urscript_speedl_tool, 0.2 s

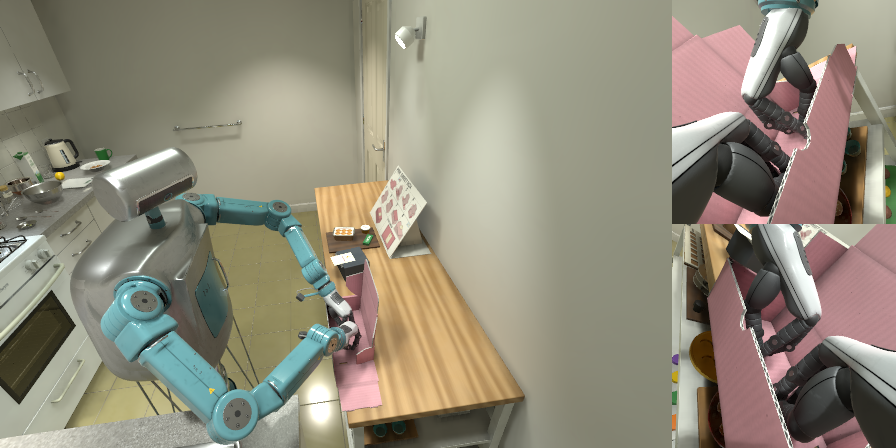R -14 896 709, 8 99 14, 62 -15 77, 0, tips 12 45 118, 25 46 124, 2 49 123. L -29 896 778, 9 99 -13, -78 15 61, 0, tips 15 -48 117, 25 -51 126, 4 -45 122. Base. Camera 911, -3 52 85, 100 6 0

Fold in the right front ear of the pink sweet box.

speedl(in_tool([-0.010, -0.004, -0.059, 0.00, 0.00, 0.00]), a=5) # right
rq_move(255) # right
set_thumb([0.001, -0.007, -0.002]) # right
set_index([0.003, 0.007, 0.003]) # right
set_middle([-0.002, 0.010, 0.002]) # right
speedl(in_tool([0.000, 0.000, 0.000, 0.00, 0.00, 0.00]), a=5) # left
rq_move(255) # left
set_thumb([0.000, 0.000, 0.000]) # left
set_index([0.000, 0.000, 0.000]) # left
set_middle([0.000, 0.000, 0.000]) # left
set_base([0.000, 0.000, 0.00])
